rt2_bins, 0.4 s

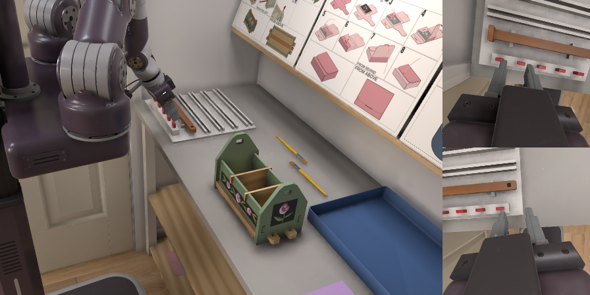R 362 152 104, 46 1 -89, 4 -100 1, 34. L 382 359 98, 43 -3 -90, -5 -100 1, 33. Base. Camera -104 -937 734, 43 73 -53, 88 -47 7

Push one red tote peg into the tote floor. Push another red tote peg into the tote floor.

0 133 192 110 128 129 110 164 125 151 110 129 140 127 165 128 128 128
